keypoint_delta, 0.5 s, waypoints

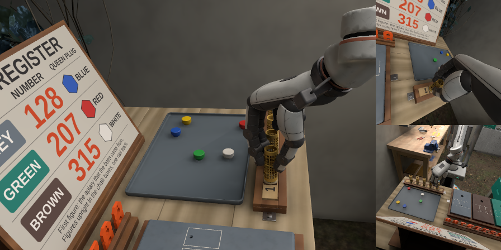R 119 418 578, -5 100 2, -59 -5 81, 13, tips 21 49 176, 35 84 178, 8 84 178, -14 61 80, -31 60 72. Camera 498, -5 50 87, 100 9 0

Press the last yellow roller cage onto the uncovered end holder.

R501514500492499510507501489t504531488i496483493m500485493r500500500l501500500
